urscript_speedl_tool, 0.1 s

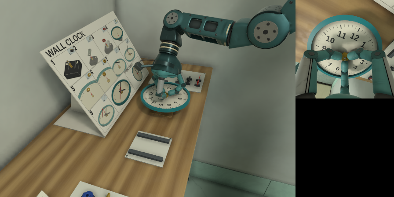R 55 445 636, 0 100 0, 43 0 91, 15, tips 0 -16 136, 14 8 136, -14 8 136. Base. Camera 1354, -1 58 81, 100 2 0

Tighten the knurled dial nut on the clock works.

speedl(in_tool([-0.004, 0.003, 0.001, 0.03, -0.02, 2.06]), a=5)
rq_move(254)
set_thumb([0.000, 0.000, 0.000])
set_index([0.000, 0.000, 0.000])
set_middle([0.000, 0.000, 0.000])
set_base([0.000, 0.000, 0.00])
